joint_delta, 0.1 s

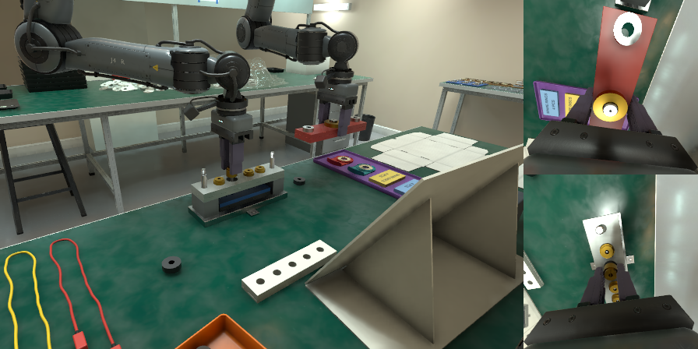R joints -13 13 -46 109 -16 -90 -28, 214 -27 889, 0 0 -100, -100 -2 0, 25. L joints -33 4 -3 125 39 -93 57, 226 290 933, -1 0 -100, -100 -2 1, 58. Torso joints 617. Base. Camera 788 -382 1179, -72 55 -42, 60 80 3

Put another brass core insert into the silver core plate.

R506503494481502518505475 L500504499504500496503490 B500500500
